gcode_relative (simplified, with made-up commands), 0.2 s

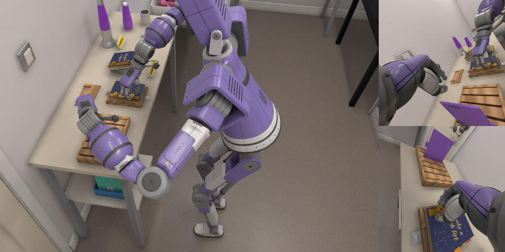R 438 -123 911, 1 0 -100, 64 77 0, 25, tips 15 27 125, 24 67 125, 7 67 125, -10 40 66. L 518 128 1056, 24 -39 -89, -47 75 -46, 13, tips 15 -33 124, 24 -61 125, 7 -61 125, -10 -40 66. Base. Camera 27 939 2012, 8 -64 -77, -99 -15 2

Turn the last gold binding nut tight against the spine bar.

T1 G91 G1 X0.6 Y-0.4 Z0.4 A-0.3 B-0.1 C14.4 S25.4
